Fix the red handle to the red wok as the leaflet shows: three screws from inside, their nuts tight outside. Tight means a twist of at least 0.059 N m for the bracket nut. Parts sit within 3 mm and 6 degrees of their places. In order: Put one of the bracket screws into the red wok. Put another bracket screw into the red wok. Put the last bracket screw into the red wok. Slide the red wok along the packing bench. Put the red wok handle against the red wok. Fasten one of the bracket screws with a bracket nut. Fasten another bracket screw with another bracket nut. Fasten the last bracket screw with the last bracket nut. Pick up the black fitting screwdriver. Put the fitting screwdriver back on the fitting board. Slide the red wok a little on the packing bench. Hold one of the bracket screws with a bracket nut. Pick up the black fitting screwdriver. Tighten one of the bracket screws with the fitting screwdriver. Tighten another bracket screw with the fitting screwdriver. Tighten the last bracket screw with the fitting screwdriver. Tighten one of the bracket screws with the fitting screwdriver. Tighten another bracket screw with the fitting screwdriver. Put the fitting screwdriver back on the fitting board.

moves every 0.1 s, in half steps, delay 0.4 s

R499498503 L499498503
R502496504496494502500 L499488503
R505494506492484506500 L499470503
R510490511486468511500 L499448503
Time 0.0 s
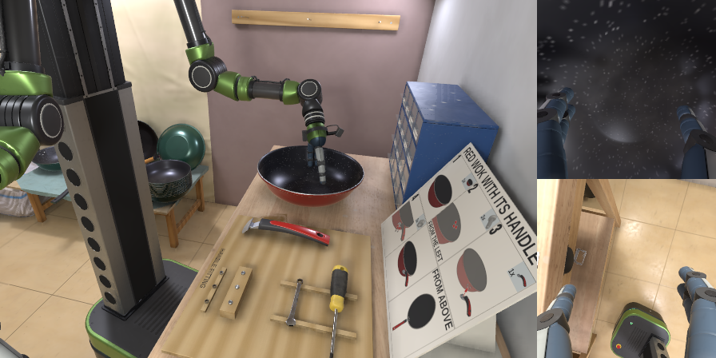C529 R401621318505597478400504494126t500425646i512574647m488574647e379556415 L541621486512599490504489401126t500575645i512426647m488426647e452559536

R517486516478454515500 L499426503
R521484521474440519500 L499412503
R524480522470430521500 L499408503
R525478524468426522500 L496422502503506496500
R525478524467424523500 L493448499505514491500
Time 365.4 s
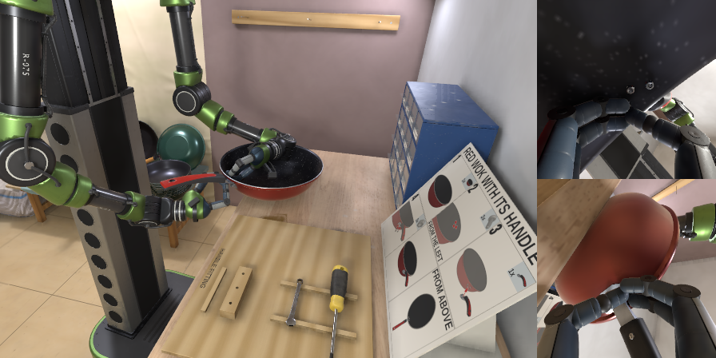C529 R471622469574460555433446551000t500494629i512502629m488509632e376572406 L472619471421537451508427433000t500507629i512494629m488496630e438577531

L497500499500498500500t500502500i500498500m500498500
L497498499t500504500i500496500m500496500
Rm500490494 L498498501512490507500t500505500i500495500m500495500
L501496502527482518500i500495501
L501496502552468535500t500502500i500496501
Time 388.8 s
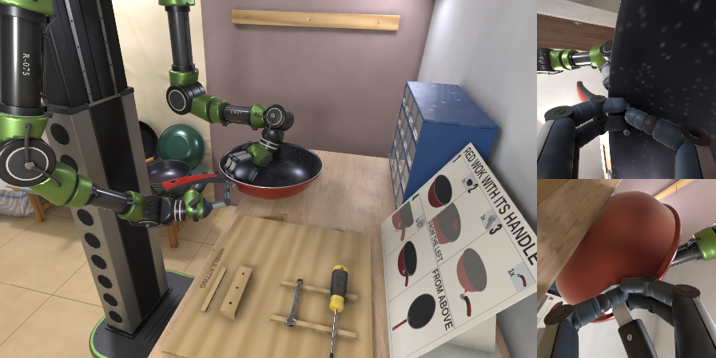C529 R471622470574460555433446551000t500493630i512502629m488508631e376572406 L473620468424541449537591517000t500507628i512491631m488494630e432577533

L494498505427534446500
L494500505426532449500
L494500505426534449500
L494502505425534450500
L495502504425536450500
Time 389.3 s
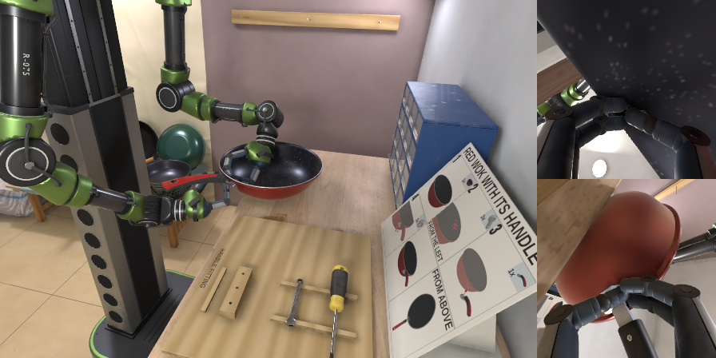C529 R471622470574460555433446551000t500493630i512502629m488508631e376572406 L473619468427543447564569467000t500507628i512491631m488494630e423576537

L495502504426536452500
L495502504426538452500
L495504504426540452500
L495504504426542452500
L495504504426542453500
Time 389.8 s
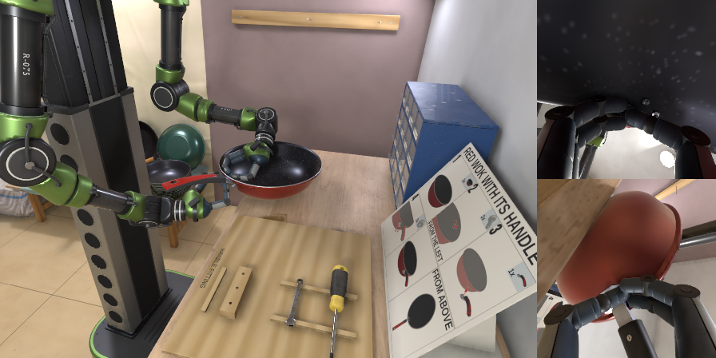C529 R471622470574460555433446551000t500493630i512502629m488508631e376572406 L472618469428541444567522430000t500507629i512492631m488494630e419575536

L497504504432540455500
L497504504439536461500
L496502502450532466500
L496502502461526474500
L498500501474518484500
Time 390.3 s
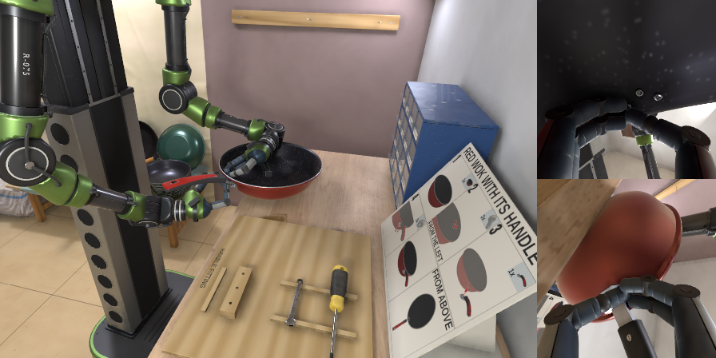C529 R471622470574460555433446551000t500493630i512502629m488508631e376572406 L472619470425537445538457418000t500507628i512491631m488495629e427577533

hold
hold
hold
hold
L496500502500500500500
